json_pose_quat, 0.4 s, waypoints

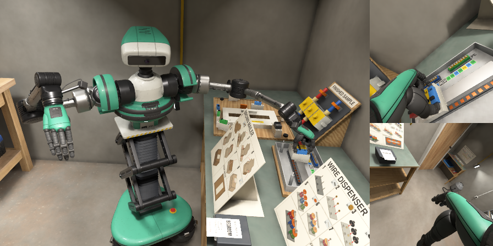R 431 -407 310, 0 0 -100, 100 0 0, 96, tips 15 -12 123, 21 106 124, 4 106 125, -13 107 122, -28 104 102. L 577 582 95, 3 -1 -100, -58 -82 -1, 28, tips 13 -17 125, 14 -75 125, 6 -45 63, -10 -43 56, -22 -42 51. Base. Camera 1266 -405 826, -77 40 -49, 45 89 3
{"right": {"position": [0.431, -0.407, 0.310], "rotation": [0.000, 0.707, 0.707, 0.000], "gripper": 0.096, "thumb": [0.015, -0.012, 0.123], "index": [0.021, 0.106, 0.124], "middle": [0.004, 0.106, 0.125], "ring": [-0.013, 0.107, 0.122], "little": [-0.028, 0.104, 0.102]}, "left": {"position": [0.577, 0.582, 0.095], "rotation": [0.001, 0.953, -0.303, 0.015], "gripper": 0.028, "thumb": [0.013, -0.017, 0.125], "index": [0.014, -0.075, 0.125], "middle": [0.006, -0.045, 0.063], "ring": [-0.010, -0.043, 0.056], "little": [-0.022, -0.042, 0.051]}, "base": [0.000, 0.000, 0.000]}

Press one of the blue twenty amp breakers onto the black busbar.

{"left": {"position": [0.576, 0.582, 0.095], "rotation": [0.001, 0.953, -0.302, 0.014], "gripper": 0.038, "thumb": [0.014, -0.009, 0.124], "index": [0.014, -0.083, 0.125], "middle": [0.006, -0.044, 0.069], "ring": [-0.010, -0.041, 0.060], "little": [-0.021, -0.040, 0.054]}}
